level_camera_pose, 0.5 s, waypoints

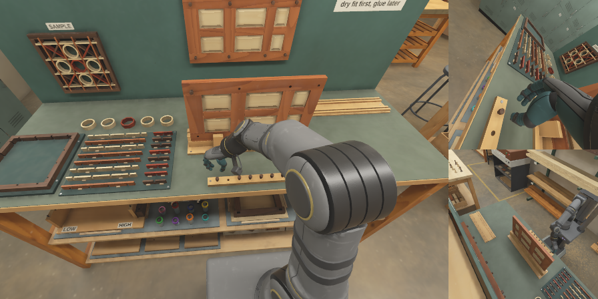R -26 558 418, 7 100 7, -93 4 35, 24, tips 13 21 104, 20 58 105, 6 57 105. Base. Head -5 48. Camera 1494, 0 74 67, 100 0 0
R493640354507600507407504535024t500500500i500500500m500500500 B500500500 E500500

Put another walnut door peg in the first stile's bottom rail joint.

R494652353500600500410500543024 E499500
